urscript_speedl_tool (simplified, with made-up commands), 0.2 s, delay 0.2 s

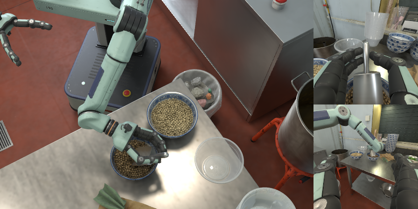R -477 1253 933, 84 7 -54, -54 3 -84, 152, tips 0 -92 177, 15 90 178, -15 90 178. L 3 1376 533, 87 25 -42, -40 -13 -91, 13, tips 0 20 176, 15 -16 178, -15 -15 178. Camera 1547, 0 88 47, 100 0 0

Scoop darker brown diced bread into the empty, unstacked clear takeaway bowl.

right: speedl(in_tool([0.000, 0.000, 0.000, 0.00, 0.00, 0.00]), a=5)
right: rq_move(0)
right: set_thumb([0.000, 0.000, 0.000])
right: set_index([0.000, 0.000, 0.000])
right: set_middle([0.000, 0.000, 0.000])
left: speedl(in_tool([-0.040, -0.011, 0.044, 0.07, -0.66, -0.12]), a=5)
left: rq_move(255)
left: set_thumb([0.000, 0.000, 0.000])
left: set_index([0.000, 0.000, 0.000])
left: set_middle([0.000, 0.000, 0.000])
